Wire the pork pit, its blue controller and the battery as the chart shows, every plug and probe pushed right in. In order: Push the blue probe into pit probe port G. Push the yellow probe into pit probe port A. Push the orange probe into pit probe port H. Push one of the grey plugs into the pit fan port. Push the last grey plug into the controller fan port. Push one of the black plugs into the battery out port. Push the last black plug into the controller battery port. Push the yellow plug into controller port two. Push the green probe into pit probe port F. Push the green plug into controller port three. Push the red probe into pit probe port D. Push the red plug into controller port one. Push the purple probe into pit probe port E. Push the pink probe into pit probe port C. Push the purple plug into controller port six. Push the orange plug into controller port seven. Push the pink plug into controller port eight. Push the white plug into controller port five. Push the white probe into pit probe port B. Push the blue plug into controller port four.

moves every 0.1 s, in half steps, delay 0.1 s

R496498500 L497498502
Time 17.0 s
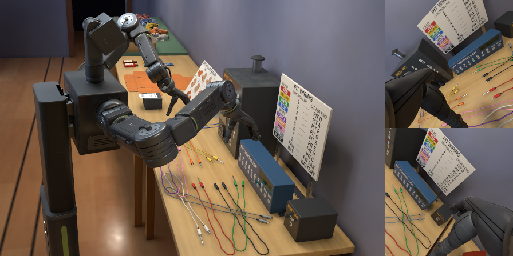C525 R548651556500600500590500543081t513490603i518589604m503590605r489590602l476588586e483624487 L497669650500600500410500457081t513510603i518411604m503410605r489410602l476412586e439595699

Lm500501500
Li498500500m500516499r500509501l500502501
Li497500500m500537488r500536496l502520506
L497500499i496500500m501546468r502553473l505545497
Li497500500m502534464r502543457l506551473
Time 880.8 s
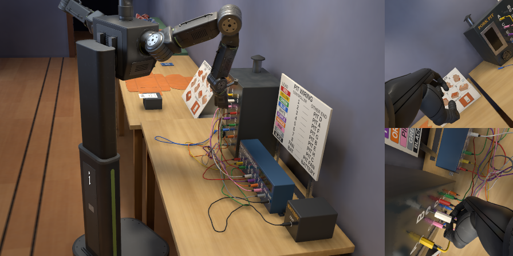C525 R552678713527524593506596474000t512537589i516544591m505537552r492537547l482535543e541577652 L448662822533594507408534479013t514478590i514442592m505463562r492466555l482467550e349592803

R505498497t505515490
hold
hold
hold
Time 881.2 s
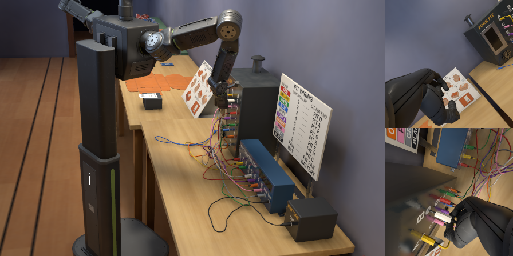C525 R552678713526521594506597476000t512537590i516544591m505537552r492537547l482535543e541578649 L447662822533594507408534479013t514478590i514442592m505463562r492466555l482467550e349591803

R508498498510500501500i503485489
R511496498524500504500
R515496498536500506500
R516496495545500508500
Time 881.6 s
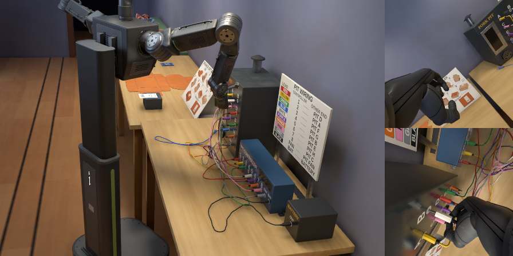C525 R553677713526513596504599486000t512537590i516544591m505538552r492537547l482535543e539584639 L447663823533594507408534479013t514478590i514442592m505463562r492466555l482467550e349592803

R515500498532498506500
R514504501504498502500t505515489
R515504502477498497500
R516504504460498492500
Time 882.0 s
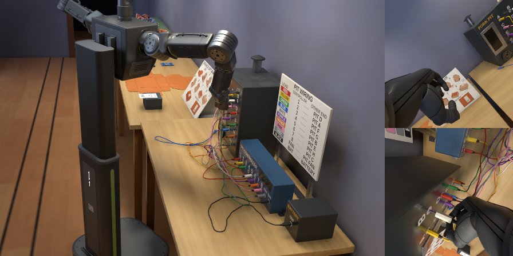C525 R553677713526505596502600494000t512538590i516544592m505538552r492537547l482535543e536591631 L447662822533594508408534479013t514478590i514442592m505463562r492466555l482467550e349591803

R516504504454498490500
R518504503453498489500m500500501
R518504503453500489500
R515504502452500487500
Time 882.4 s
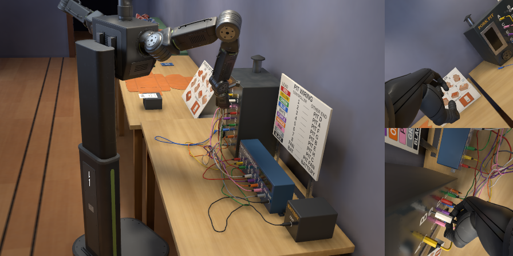C525 R554678713527528592507595469000t512538590i516544592m505538552r492537547l482535543e541575655 L447662822533594508408534479013t514478590i514442592m505463562r492466555l482467550e349592803

R513502502468498489500
R511498503494496494500
R511496503521496504500
R514496501537498508500
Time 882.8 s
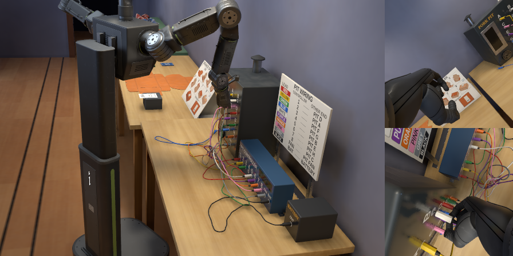C525 R555679714527535589511591461000t512538590i516544592m505538551r492537547l482535543e541571664 L447663823533594507408534479013t514478590i514442592m505463562r492466555l482467550e349592803

R514496501546500510500
R514496501548500510500
R511498503540498508500
R511498503526498505500
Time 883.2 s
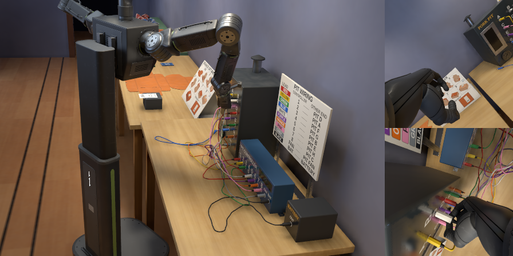C525 R556677714526514596505599485000t512538590i516544592m505538551r492537547l482535543e539585639 L447662822533594507408534479013t514478590i514442592m505463562r492466555l482467550e349592803

R508500502
hold
hold
hold
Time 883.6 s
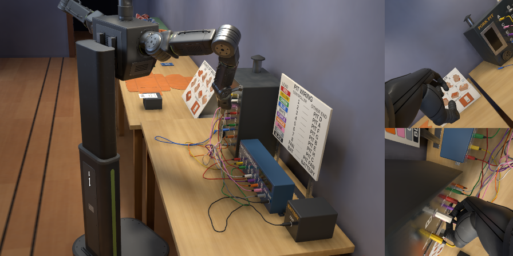C525 R556677714525509596504599490000t512538590i516544592m505538551r492537547l482535543e538590633 L447662822533594508408534479013t514478590i514442592m505463562r492466555l482467550e349592803

R502500499
Rt504509493i502490493m500499503r500499501l500500501
Rt503497499i500502498m500497505r500499503l500499503
R502498496t502488501i499510500m500498509r500497506l501498506
R500498493t502487502i499511500m500500507r500498507l500499504
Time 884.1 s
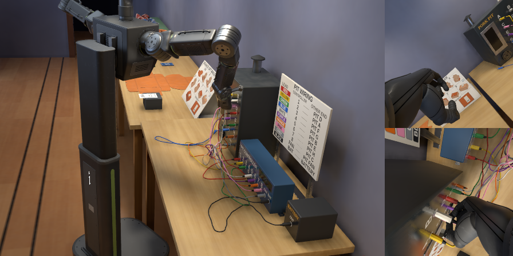C525 R556677714525509596504599490000t513535590i516545591m505536554r492535549l482534545e537590633 L448662822533594508408534479013t514478590i514442592m505463562r492466555l482467550e349592803

R500500488499500503500t501489501i499508500m500501507
R496502486t500495500m500501505r499500504l500500501
R493504485500500504500t500499499i499501500m500501508l501499502
R493502488m500502507l500500501
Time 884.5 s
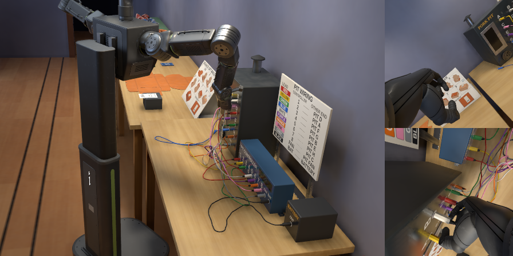C525 R556677712525509596503599489010t515523591i515555591m505536560r492533556l482533548e536589631 L448662822533594508408534479013t514478590i514442592m505463562r492466555l482467550e349592803

Rl500500501
Ri500499500l500500501
Rt500502500i500498500m499501500r500501500
Rt500505500i500495500m500500498r500501499
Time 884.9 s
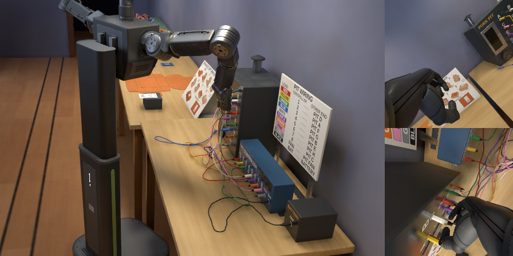C525 R556677711525509596502599490009t514524590i515555591m505537565r491533557l482533550e535590630 L448662822533594508408534479013t514478590i514442592m505463562r492466555l482467550e349592803

Rt500504500m500500498
Ri501495500r500500499
Rt500501500i501495500
Rt500501500i501495500
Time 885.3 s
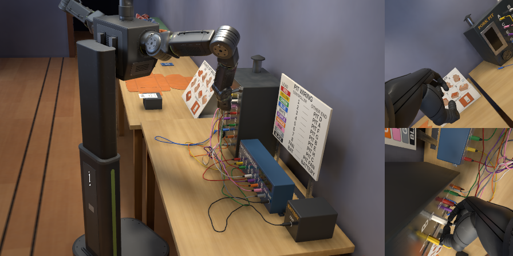C525 R555678711525509596502599490002t515528590i515550592m505536563r491534555l482533550e535590630 L448662822533594508408534479013t514478590i514442592m505463562r492466555l482467550e349591803

Rt500502500i500501500
Rt500503500
Rt500504500
Rt500500499i500498499
Rt500502498i500495498m500500499r500500499l500500499
Rt501505497i501493497m500500497r500500497l501500498
Rt501507497i501493497
